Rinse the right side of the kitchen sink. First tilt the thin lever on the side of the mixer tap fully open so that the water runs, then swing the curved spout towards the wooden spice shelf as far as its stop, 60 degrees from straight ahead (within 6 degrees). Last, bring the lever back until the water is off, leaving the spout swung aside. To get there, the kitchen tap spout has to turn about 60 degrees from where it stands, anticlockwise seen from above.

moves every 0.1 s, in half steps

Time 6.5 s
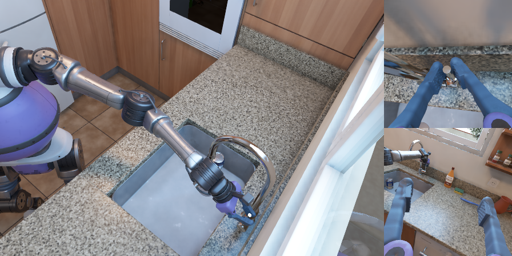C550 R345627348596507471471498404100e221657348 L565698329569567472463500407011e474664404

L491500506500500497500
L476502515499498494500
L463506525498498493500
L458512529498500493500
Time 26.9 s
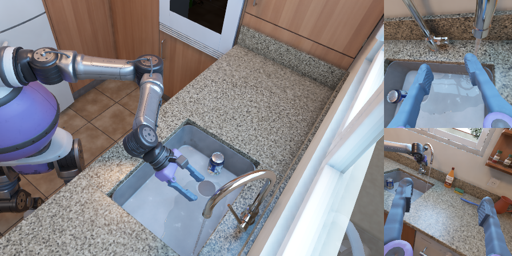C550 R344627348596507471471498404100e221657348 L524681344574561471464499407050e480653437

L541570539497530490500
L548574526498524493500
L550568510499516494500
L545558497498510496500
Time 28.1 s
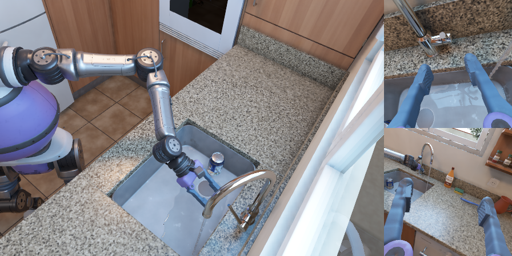C550 R345627348596507471471498404100e221657348 L539702346571556457449499414050e479653445

hold
hold
hold
L513512492500500500460
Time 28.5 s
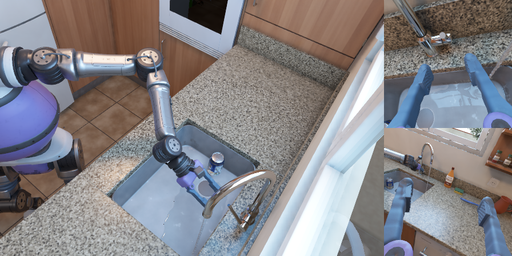C550 R344627348596507471471498404100e221657348 L539702346571556457449499414050e479653445

L526524482500500500460
L534530475500500500460
L537526475501500498500
L538516476501500498466
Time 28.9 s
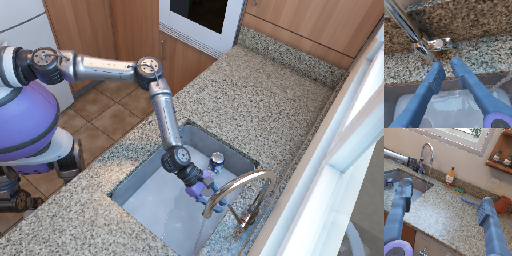C550 R345627348596507471471498404100e221657348 L547708341571556458449500414011e480656438

L539504475
L535488477502500504500
L531472479505500506500
L533464477504500508500
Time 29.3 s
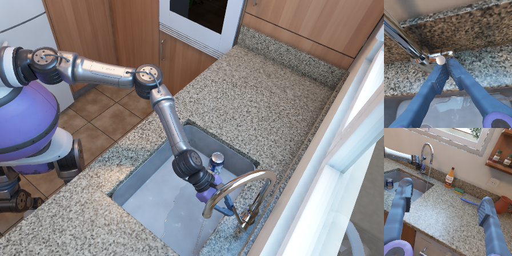C550 R345627348596507471471498404100e221657348 L554705336569560460449501414000e480658430

L535464474502500507500
L533470477504500505500
L529476479502500504500
L521484486500500503500
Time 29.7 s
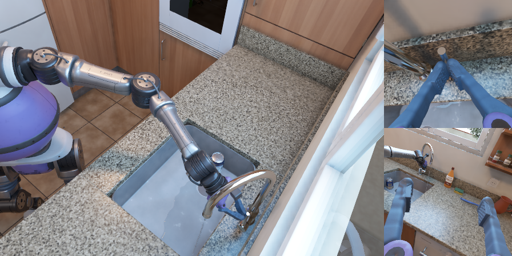C550 R344627348596507471471498404100e221657348 L560701331566564461449500414000e479659419

L514490491
L512494494500500500500e496492485
L513494492
hold
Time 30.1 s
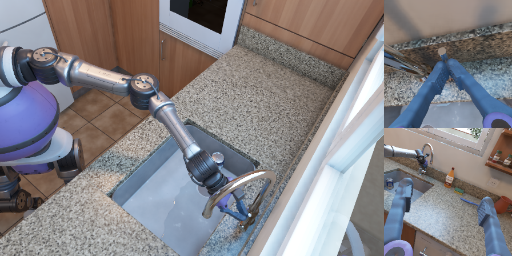C550 R344627348596507471471498404100e221657348 L561700331565566462449501414000e478658416

hold
hold
L490490513498500499540
L465484533500500500540
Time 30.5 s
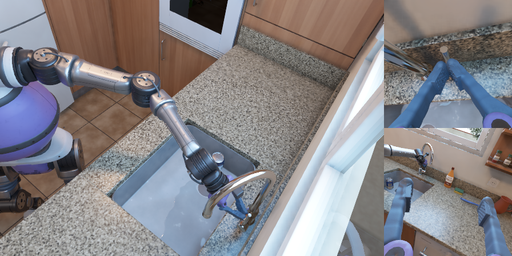C550 R345627347596507471471498404100e221657348 L559699333565566462449501414001e479657419

L440482555502500504540
L429472567504500505540
L428468571504500508540
L432464569506500512540
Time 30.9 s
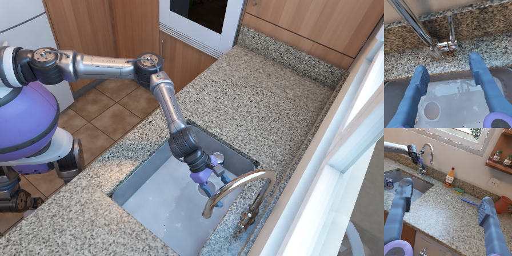C550 R344627348596507471471498404100e221657348 L544693347562569463449500414075e480653439

L435458569508500513537
L436454567509500514500
L446456562509500514500
L454458553509500514500
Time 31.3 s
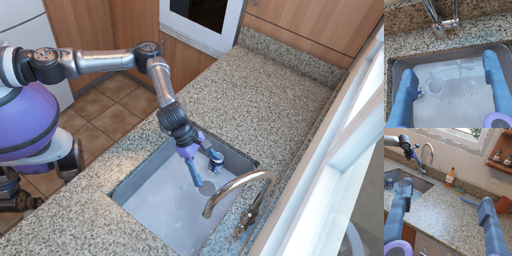C550 R344627348596507471471498404100e221657348 L532683361555577467449500414100e478651454

L463466542508500513500
L473474532506500509500
L485486519
L495496506
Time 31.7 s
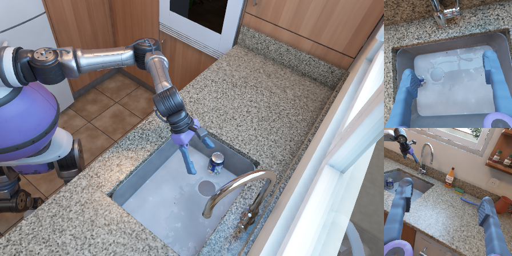C550 R344627348596507471471498404100e221657348 L527678367551581470449500414100e477650458

hold
hold
hold
hold
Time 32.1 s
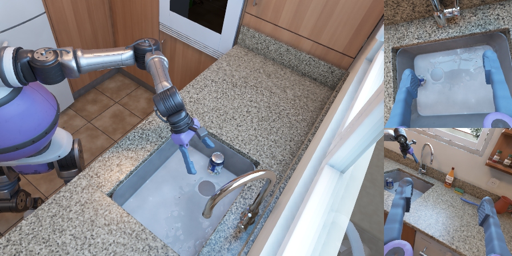C550 R344627348596507471471498404100e221657348 L527678367551581470449500414100e477650458

hold
hold
hold
hold
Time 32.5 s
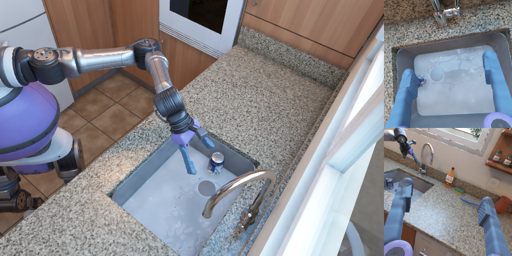C550 R345627348596507471471498404100e221657348 L527678367551581470449500414100e477650458

hold
hold
hold
hold
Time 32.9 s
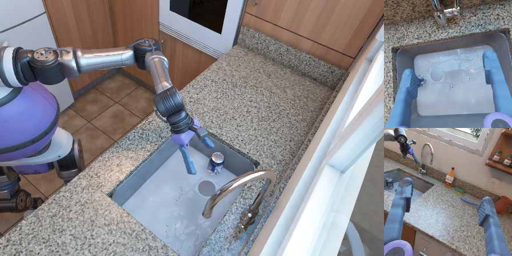C550 R345627348596507471471498404100e221657348 L527678366551581470449500414100e477650458

hold
hold
hold
hold
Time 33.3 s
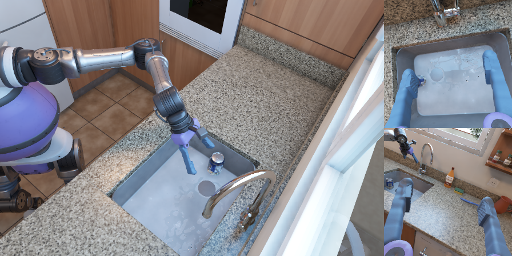C550 R345627348596507471471498404100e221657348 L527678366551581470449500414100e477650458

done
